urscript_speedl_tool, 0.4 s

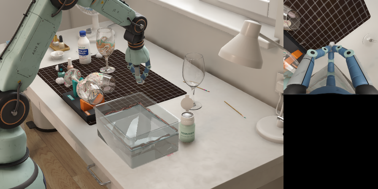R -31 753 1589, 5 97 23, 81 9 -58, 5, tips 0 -9 148, 9 6 149, -10 7 148. Base. Camera 878, -1 46 89, 100 3 0

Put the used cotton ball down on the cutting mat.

speedl(in_tool([0.173, 0.081, 0.096, -0.12, 0.05, 0.65]), a=5)
rq_move(255)
set_thumb([0.000, 0.000, 0.000])
set_index([0.000, 0.000, 0.000])
set_middle([0.000, 0.000, 0.000])
set_base([0.000, 0.000, 0.000])
